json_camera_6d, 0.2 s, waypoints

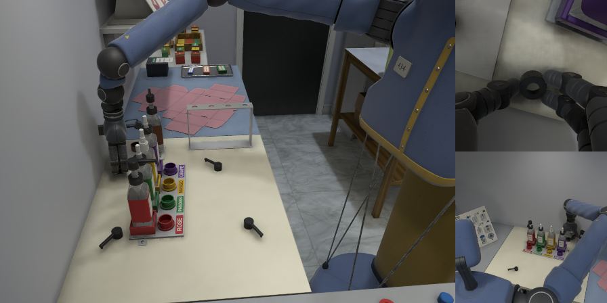R -370 45 1169, -8 85 51, 36 50 -79, 26, tips 0 -25 176, 15 24 178, -15 24 178. Base. Camera 710, 0 -83 -55
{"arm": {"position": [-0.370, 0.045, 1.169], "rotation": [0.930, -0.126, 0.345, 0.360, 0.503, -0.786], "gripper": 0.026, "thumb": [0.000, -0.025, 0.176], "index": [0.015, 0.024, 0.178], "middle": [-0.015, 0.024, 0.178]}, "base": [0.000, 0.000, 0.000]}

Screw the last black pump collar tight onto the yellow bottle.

{"arm": {"position": [-0.370, 0.028, 1.157], "rotation": [0.930, -0.126, 0.345, 0.360, 0.503, -0.786], "gripper": 0.011, "thumb": [0.000, -0.016, 0.173], "index": [0.015, 0.016, 0.176], "middle": [-0.015, 0.016, 0.176]}, "base": [0.000, 0.000, 0.000]}
